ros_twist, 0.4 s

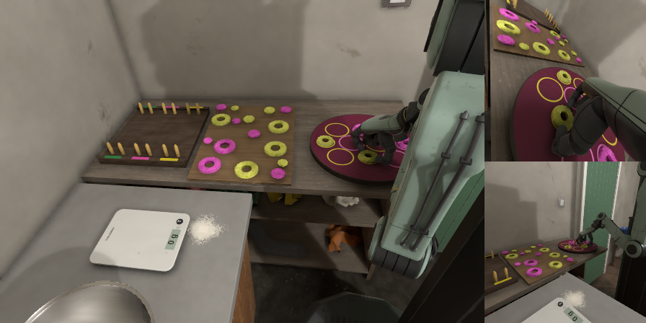R 100 -365 29, 0 0 -100, 72 -69 0, 28, tips 22 24 129, 22 89 131, 8 54 75, -14 51 68. Base. Camera 251 389 642, 24 -72 -66, -97 -25 -8

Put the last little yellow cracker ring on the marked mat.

twist: {linear: {x: 0.000, y: 0.000, z: -0.006}, angular: {x: 0.00, y: 0.00, z: 0.00}}
gripper: {position: 0.025}
thumb: {thumb_x: 0.000, thumb_y: -0.013, thumb_z: 0.005}
index: {index_x: -0.002, index_y: 0.015, index_z: 0.005}
middle: {middle_x: 0.000, middle_y: 0.000, middle_z: 0.000}
ring: {ring_x: 0.000, ring_y: 0.000, ring_z: 0.000}
cmd_vel: {linear: {x: 0.000, y: 0.000}, angular: {z: 0.000}}
